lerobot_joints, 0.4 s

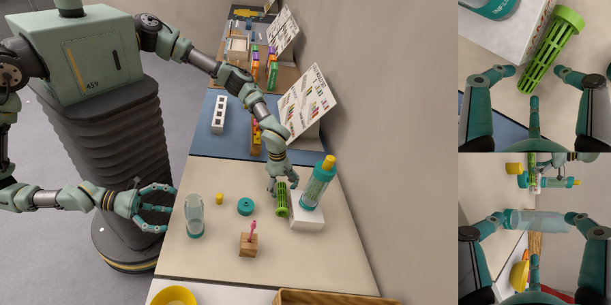R joints -3 31 -30 119 -161 20 -154, 455 -79 885, 77 62 -17, 43 -29 85, 107, tips 0 -62 146, 53 31 147, -53 31 147. L joints 64 32 -74 65 -147 84 -79, 651 291 821, 27 8 -96, 3 -100 -7, 71, tips 0 44 146, 37 -22 146, -38 -22 146. Torso joints 412. Base. Camera 825 -288 1511, -43 59 -68, 76 64 7
{"right_j1.pos": -3.4, "right_j2.pos": 31.0, "right_j3.pos": -30.2, "right_j4.pos": 118.8, "right_j5.pos": -161.3, "right_j6.pos": 20.4, "right_j7.pos": -154.5, "right_grip.pos": 76, "right_thumb_x.pos": 0.0, "right_thumb_y.pos": -61.9, "right_thumb_z.pos": 146.4, "right_index_x.pos": 53.1, "right_index_y.pos": 30.9, "right_index_z.pos": 146.5, "right_middle_x.pos": -53.3, "right_middle_y.pos": 30.9, "right_middle_z.pos": 146.5, "left_j1.pos": 63.8, "left_j2.pos": 32.4, "left_j3.pos": -74.2, "left_j4.pos": 64.5, "left_j5.pos": -146.9, "left_j6.pos": 83.7, "left_j7.pos": -79.4, "left_grip.pos": 50, "left_thumb_x.pos": 0.0, "left_thumb_y.pos": 43.8, "left_thumb_z.pos": 146.4, "left_index_x.pos": 37.5, "left_index_y.pos": -22.1, "left_index_z.pos": 146.3, "left_middle_x.pos": -37.5, "left_middle_y.pos": -22.1, "left_middle_z.pos": 146.3, "t1.pos": 412.2, "forward.pos": 0.0, "left.pos": 0.0, "turn_left.pos": 0.0}

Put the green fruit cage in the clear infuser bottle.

{"right_j1.pos": -3.5, "right_j2.pos": 31.0, "right_j3.pos": -30.2, "right_j4.pos": 118.8, "right_j5.pos": -161.3, "right_j6.pos": 20.4, "right_j7.pos": -154.5, "right_grip.pos": 76, "right_thumb_x.pos": 0.0, "right_thumb_y.pos": -61.5, "right_thumb_z.pos": 146.6, "right_index_x.pos": 53.4, "right_index_y.pos": 31.1, "right_index_z.pos": 146.5, "right_middle_x.pos": -53.6, "right_middle_y.pos": 31.2, "right_middle_z.pos": 146.5, "left_j1.pos": 62.3, "left_j2.pos": 31.4, "left_j3.pos": -73.9, "left_j4.pos": 62.3, "left_j5.pos": -146.9, "left_j6.pos": 81.2, "left_j7.pos": -79.3, "left_grip.pos": 51, "left_thumb_x.pos": 0.0, "left_thumb_y.pos": 44.3, "left_thumb_z.pos": 146.4, "left_index_x.pos": 37.7, "left_index_y.pos": -22.4, "left_index_z.pos": 146.3, "left_middle_x.pos": -37.7, "left_middle_y.pos": -22.4, "left_middle_z.pos": 146.3, "t1.pos": 412.2, "forward.pos": 0.1, "left.pos": 0.1, "turn_left.pos": 0.0}
